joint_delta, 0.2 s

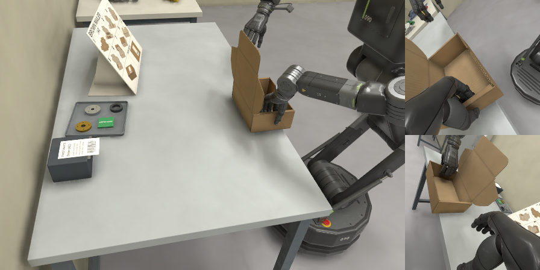R joints 29 89 -51 122 89 -30 -17, 361 -308 937, 8 8 -99, 73 68 11, 78, tips 15 0 125, 21 93 125, 4 94 125, -13 94 121, -28 95 107. L joints 68 36 -90 93 88 -57 -40, 421 88 847, 1 18 -98, 3 98 18, 4, tips 16 -41 122, 22 -60 125, 5 -60 124, -12 -61 120, -27 -58 109. Torso joints 350. Base. Camera 925 904 1551, -21 -73 -65, -97 24 4

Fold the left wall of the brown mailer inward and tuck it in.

R500500500500501500500499t500500500i500499500m500500500r500500501l500500500 L516462496448521497488496t502476488i498519492m500509496r500500500l501502499 B500500500
